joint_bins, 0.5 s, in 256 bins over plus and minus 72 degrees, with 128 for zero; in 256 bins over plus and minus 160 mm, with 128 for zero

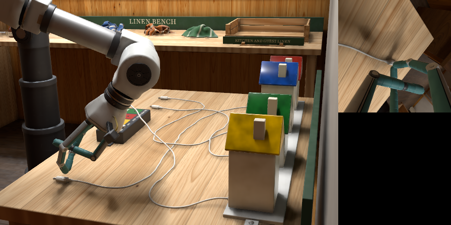R joints 50 62 -76 80 86 -101 -162, 340 -519 34, -61 0 -79, -79 0 61, 28, tips 0 53 154, 4 0 194, -4 0 194. Torso joints 530. Base. Camera 772 -1352 446, -22 93 -30, 97 22 -3

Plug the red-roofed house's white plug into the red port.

128 128 128 128 128 128 128 76 128 128 128 149 139 136 107 139 136 128 128 128 128
